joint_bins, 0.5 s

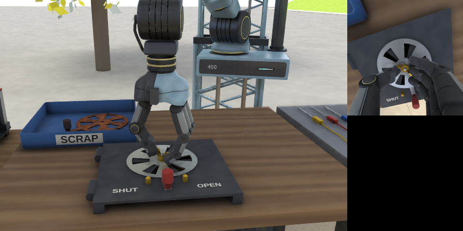R joints 22 47 22 83 -20 54 -83, 823 -107 58, 0 0 -100, 2 100 0, 22, tips 0 -24 176, 30 20 178, 0 21 178, -30 20 178. Torso joints 474. Base. Camera 1480 49 372, -93 -18 -33, -20 98 0

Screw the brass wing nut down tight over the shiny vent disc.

110 124 100 127 152 125 228 35 128 129 128 128 128 128 128 127 128 128 128 128 128 128 128 128
